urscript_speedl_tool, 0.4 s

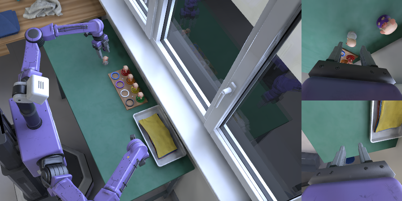R 109 1538 527, 12 99 7, 87 -14 47, 40. L -120 1580 1228, 22 96 -16, 59 0 81, 55. Base. Camera 2410, 9 86 50, 99 -11 0

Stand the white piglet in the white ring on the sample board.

speedl(in_tool([0.000, 0.000, 0.000, 0.00, 0.00, 0.00]), a=5) # right
rq_move(147) # right
speedl(in_tool([-0.003, -0.001, 0.053, 0.00, 0.00, 0.00]), a=5) # left
rq_move(107) # left
set_base([0.000, 0.000, 0.000])
